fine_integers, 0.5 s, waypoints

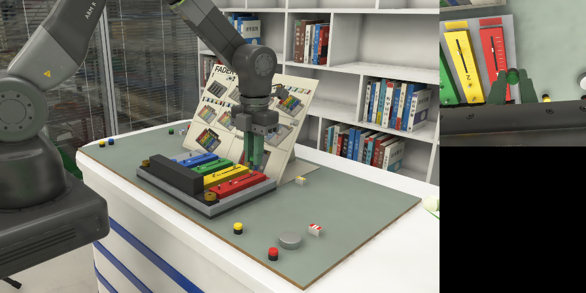R 512 -189 121, 0 0 -100, 0 -100 0, 17. Base. Camera -120 -782 465, 62 70 -34, 75 -67 -1
51243,-18924,12078,31394,2,14,1741,0,0,0

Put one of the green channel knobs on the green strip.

51248,-18724,12121,31406,-145,-16,0,0,9523,-14
